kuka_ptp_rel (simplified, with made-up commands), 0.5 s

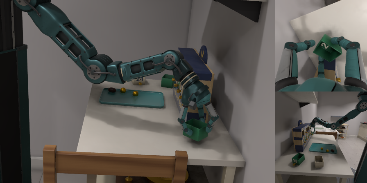R joints -11 43 70 -16 -62 -149, 707 108 63, 24 11 -96, -94 27 -21, 54, tips 0 -28 149, 34 20 152, -34 19 152. Torso joints 641. Base. Camera 1025 -971 583, -43 83 -35, 87 48 7

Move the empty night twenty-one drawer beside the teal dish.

PTP_REL {A1 -0.18, A2 -10.50, A3 20.64, A4 6.64, A5 -9.06, A6 -8.63}
GRIP(39.1)
